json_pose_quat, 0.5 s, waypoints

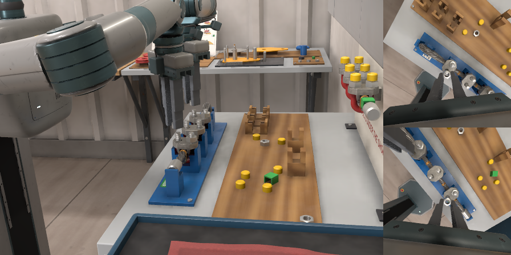R 502 -74 126, 0 0 -100, 75 -66 0, 23. L 494 117 126, 0 0 -100, 75 -67 0, 23. Camera 818 -1006 447, -27 91 -33, 96 26 -6
{"right": {"position": [0.502, -0.074, 0.126], "rotation": [0.001, 0.912, 0.409, -0.002], "gripper": 0.023}, "left": {"position": [0.494, 0.117, 0.126], "rotation": [0.000, -0.913, -0.409, -0.001], "gripper": 0.023}}

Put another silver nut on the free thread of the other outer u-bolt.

{"right": {"position": [0.503, -0.074, 0.110], "gripper": 0.000}, "left": {"position": [0.493, 0.116, 0.110], "gripper": 0.000}}
